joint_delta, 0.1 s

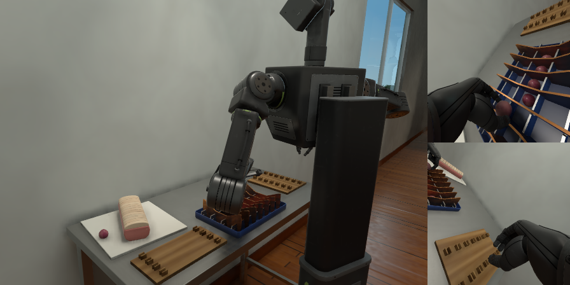R joints -9 81 -18 100 132 -29 -74, 436 -371 191, 18 19 -97, 68 68 26, 15, tips 13 26 105, 18 54 105, 4 53 105, -11 54 102, -24 55 91. L joints -27 30 -30 133 -14 -65 41, 289 139 93, 0 0 -100, -100 8 0, 16, tips 12 -20 104, 13 -60 106, 6 -38 54, -8 -35 49, -18 -35 44. Torso joints 920. Base. Camera -632 696 572, 87 -44 -23, -45 -89 2

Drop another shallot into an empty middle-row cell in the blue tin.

R500500500501500500500499t500500500m500500500r500500500l500500500 L498494491484489517502485t500492498i501508499m500500500r500500500l501500500 B500500500
